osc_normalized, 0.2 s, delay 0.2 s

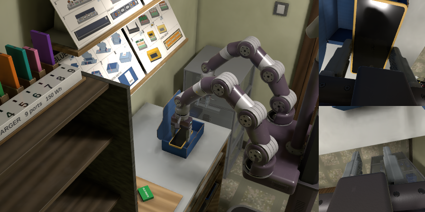R 479 -200 118, 1 21 -98, 100 -2 0, 40. L 471 99 118, 0 2 -100, -100 0 0, 69. Base. Camera -89 1360 1347, 38 -70 -60, -88 -47 -1

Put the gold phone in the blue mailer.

[0.000, -0.003, 0.000, 0.000, 0.000, 0.000, 0.14, 0.048, -0.213, -0.055, 0.000, 0.000, 0.000, -0.15, 0.000, 0.000, 0.000]
